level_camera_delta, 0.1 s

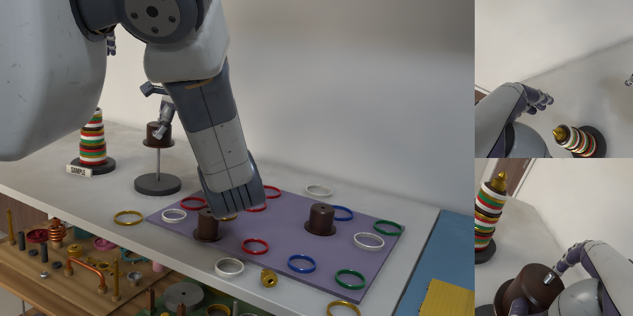R -161 313 1113, -20 93 31, -31 -36 88, 74, tips 51 11 104, 20 69 125, 4 132 119, -15 127 112, -33 115 95. L -327 131 1126, 0 100 0, -14 0 -99, 96, tips 15 12 123, 21 -106 124, 4 -106 125, -13 -107 122, -28 -104 102. Base. Camera 468, 2 32 95, 100 -7 0

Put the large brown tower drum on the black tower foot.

R500539500500500500485t498502501i500491498r500500501l500501499 L500500500 B500500500
